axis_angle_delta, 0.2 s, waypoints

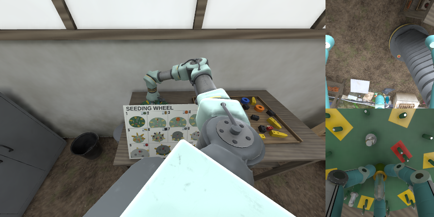R 497 -465 860, -2 -1 -100, 48 88 -2, 17, tips 0 -16 146, 15 8 146, -14 8 146. L 496 189 1209, 0 0 -100, 0 -100 0, 142, tips 0 82 147, 71 -41 147, -71 -41 147. Base. Head -50 46. Camera 78 -63 1443, 44 -53 -72, -77 -64 0

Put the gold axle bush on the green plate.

right position: 0.0 0.0 -0.1; gripper: 2.2; thumb: 0.0 -0.3 0.0; index: 0.3 0.2 0.0; middle: -0.3 0.2 0.0
left position: 0.0 0.0 0.0; rotation: -0.79 -0.62 0.02 0.1
base: 0.0 0.0 0.0
